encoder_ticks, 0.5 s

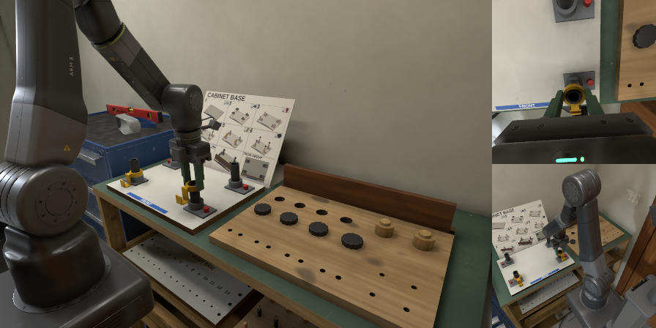R joints -14 25 113 0 41 13, 405 18 96, 0 0 -100, 0 -100 0, 41. Torso joints 493. Base. Camera -50 -575 443, 69 61 -37, 65 -76 -4
1892,2338,3337,2050,2516,2200,41,493,0,0,2048

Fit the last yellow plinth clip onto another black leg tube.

1893,2406,3356,2049,2430,2200,31,493,0,0,2048
